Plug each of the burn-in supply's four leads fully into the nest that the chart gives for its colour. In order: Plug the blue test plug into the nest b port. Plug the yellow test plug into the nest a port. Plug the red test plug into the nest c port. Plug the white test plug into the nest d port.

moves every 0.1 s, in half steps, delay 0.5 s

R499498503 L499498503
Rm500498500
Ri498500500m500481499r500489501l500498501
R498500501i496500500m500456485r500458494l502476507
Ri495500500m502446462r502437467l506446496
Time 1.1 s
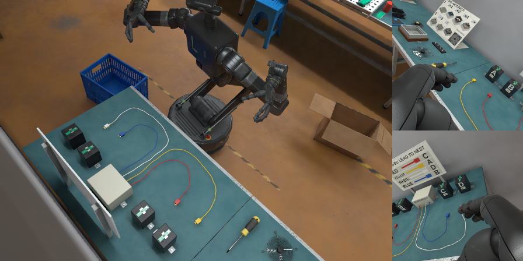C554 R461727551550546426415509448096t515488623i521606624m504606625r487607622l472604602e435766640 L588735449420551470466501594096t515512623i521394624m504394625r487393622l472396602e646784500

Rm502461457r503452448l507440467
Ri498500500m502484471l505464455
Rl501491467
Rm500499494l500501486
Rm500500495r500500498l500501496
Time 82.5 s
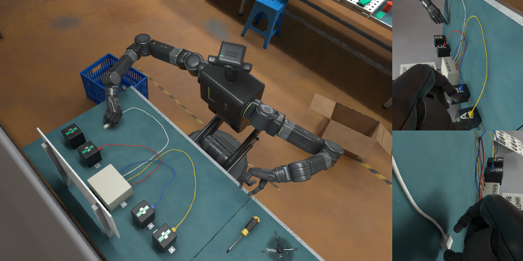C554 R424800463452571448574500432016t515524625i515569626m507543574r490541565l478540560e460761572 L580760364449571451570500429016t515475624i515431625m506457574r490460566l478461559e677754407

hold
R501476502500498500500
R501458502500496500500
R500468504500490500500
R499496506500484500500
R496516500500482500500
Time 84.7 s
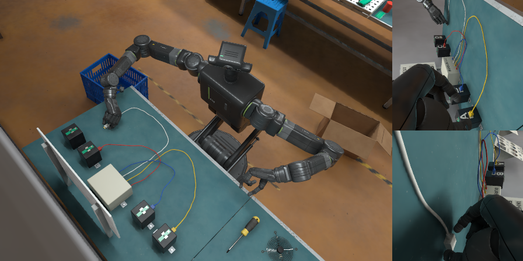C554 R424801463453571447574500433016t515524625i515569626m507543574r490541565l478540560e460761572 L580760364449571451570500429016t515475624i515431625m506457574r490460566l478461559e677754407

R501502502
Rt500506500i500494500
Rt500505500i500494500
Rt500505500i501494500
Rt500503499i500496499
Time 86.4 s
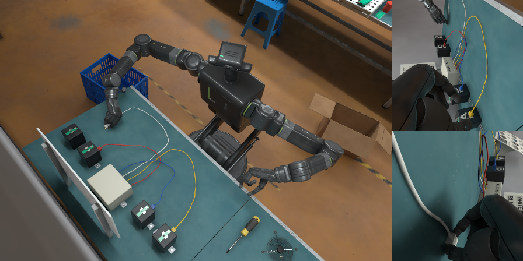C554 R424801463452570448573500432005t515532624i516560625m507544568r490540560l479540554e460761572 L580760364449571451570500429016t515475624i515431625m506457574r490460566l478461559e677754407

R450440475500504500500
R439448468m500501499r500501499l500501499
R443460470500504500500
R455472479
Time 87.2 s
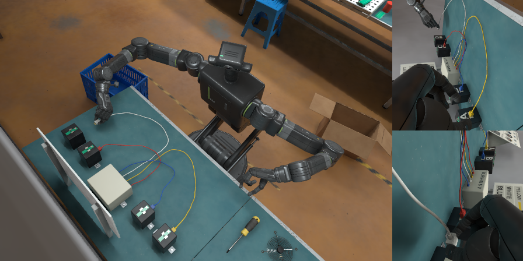C554 R412785457450571450571500430005t515532624i516560625m507545563r490542556l478542551e455760562 L580760364450571451570500429016t515475624i515431625m506457574r490460566l478461559e677754407

hold
R499498503
hold
hold
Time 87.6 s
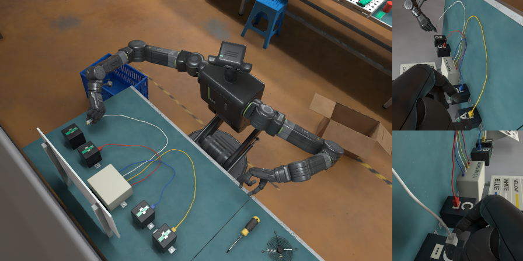C554 R407782454450571450570500429005t515532624i516560625m507545563r490542556l478542551e453759557 L580760364450571451570500429016t515475624i515431625m506457574r490460566l478461559e677754407

hold
R499514498
R496530498
R492544495
R491542494
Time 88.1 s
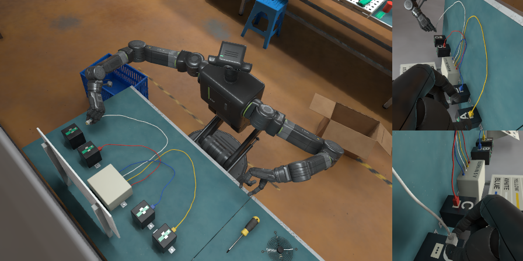C554 R407782454450571451570500429005t515532624i516560625m507545563r490542556l478542551e453759557 L580760364450571451570500429016t515475624i515431625m506457574r490460566l478461559e677754407

R489534490
R487518487499502498500
R487508487
R489502490500500500500
R494498494
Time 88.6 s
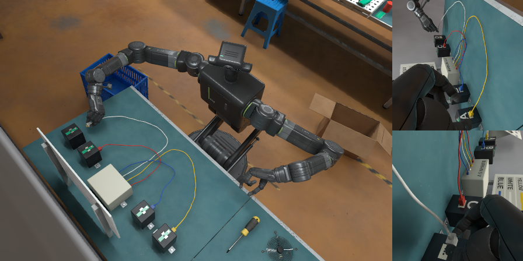C554 R406789453450571451570500429005t515532624i516560625m507545563r490542556l478542551e453762556 L580760364450571451570500429016t515475624i515431625m506457574r490460566l478461559e677754407

hold
hold
hold
R497498499
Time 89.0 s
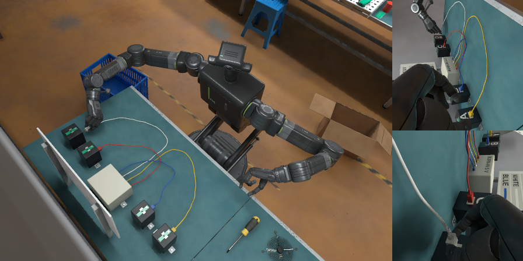C554 R403793451450571451569499428005t515532624i516560625m507545563r490542556l478542551e452764552 L580760364450571451570500429016t515475624i515431625m506457574r490460566l478461559e677754407

R493498497502502499500
R492496495
R494496494500500500500
R495498496
R496498498
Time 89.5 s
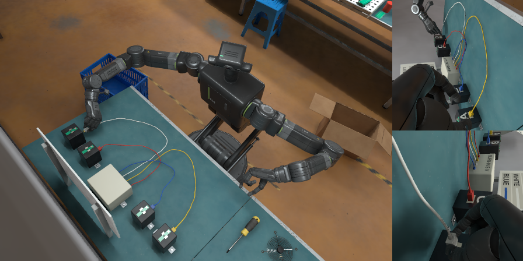C554 R403793450450571451570499428005t515532624i516560625m507545563r490542556l478542551e452764552 L580760364450571451570500429016t515475624i515431625m506457574r490460566l478461559e677754407

R496498498
hold
R497496499
R494498499
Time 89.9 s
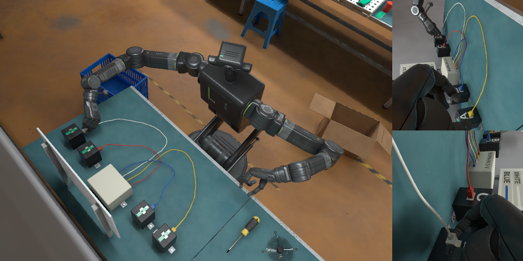C554 R401793449450571451569499428005t515532624i516560625m507545563r490542556l478542551e451764549 L580760364450571451570500429016t515475624i515431625m506457574r490460566l478461559e677754407

R493498497
hold
R493498497
R492500498
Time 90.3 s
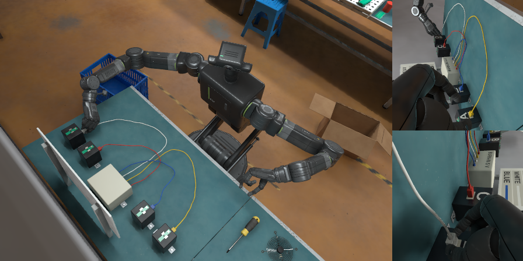C554 R400793448450572451569499428005t515533624i515560625m507545563r490542556l478542551e451764549 L580760364449571451570500429016t515475624i515431625m506457574r490460566l478461559e677754407

R492500498
hold
hold
Rt501522492i504478491l500500501
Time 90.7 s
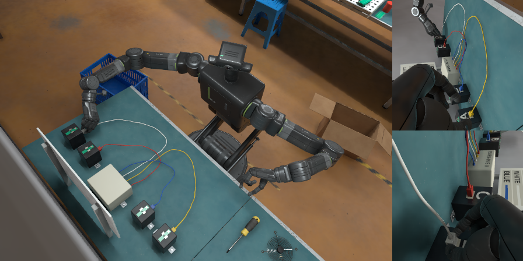C554 R400793448450572451570499428005t516533624i516560625m507545563r490542556l478542551e451764548 L580760364449571451570500429016t515475624i515431625m506457574r490460566l478461559e677754407

Rt502531486i506469484
R492500498501500502500i506468484
R491500497501498502500l501500500
R491502497
R490502495501498502500t502531486r499501500
hold
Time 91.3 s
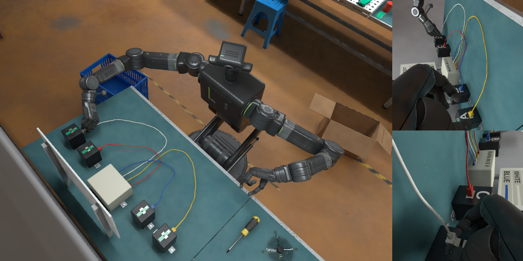C554 R400793448450572451570499428004t516533624i516560625m507545563r490542556l478542551e451764547 L580760364449571451570500429016t515475624i515431625m506457574r490460566l478461559e677754407

R488502493
hold
hold
hold
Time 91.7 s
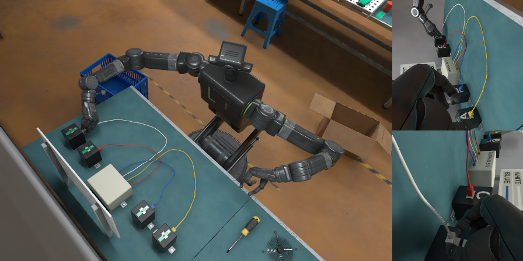C554 R400793448451572451571500429004t516534624i517560625m507545563r490542556l478542551e451764546 L580760364449571451570500429016t515475624i515431625m506457574r490460566l478461559e677754407

hold
R490504495
hold
R487504494
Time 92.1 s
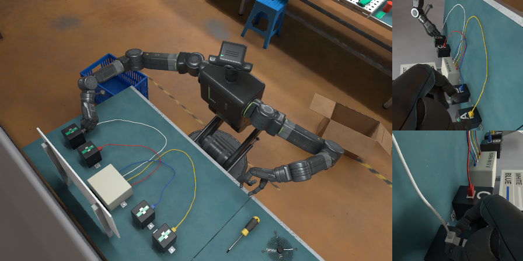C554 R399792447451572451571501430004t517534624i517560625m507545563r490543556l478542551e451764545 L580760364449571451570500429016t515475624i515431625m506457574r490460566l478461559e677754407

hold
R486502493
R488502493
R490502495
hold
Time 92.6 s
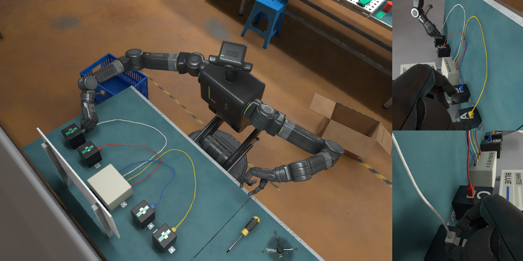C554 R399793447451572451571501430004t517534624i517560625m507545563r490543556l478542551e451764545 L580760364449571451570500429016t515475624i515431625m506457574r490460566l478461559e677754407

hold
R487504494498502501500
hold
R488504496497504499500
